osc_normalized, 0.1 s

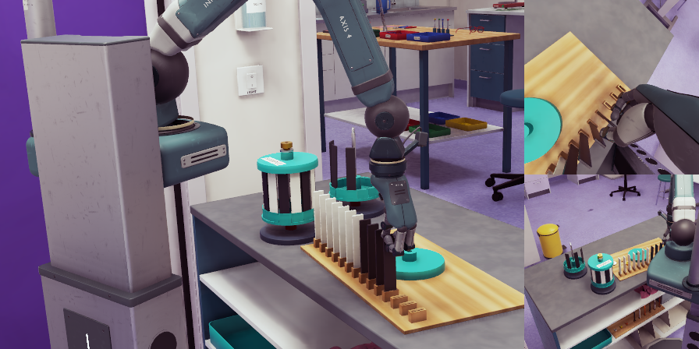R 276 -349 129, 30 52 -80, -40 -69 -60, 5, tips 15 38 124, 22 56 98, 4 59 103. Base. Camera -900 -1119 628, 71 65 -25, 66 -75 -6

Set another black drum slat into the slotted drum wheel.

[0.004, 0.002, -0.020, 0.000, 0.000, 0.000, 0.88, 0.000, 0.000, 0.000, 0.000, 0.000, 0.000, 0.000, 0.000, 0.000, 0.000, 0.000, 0.000]
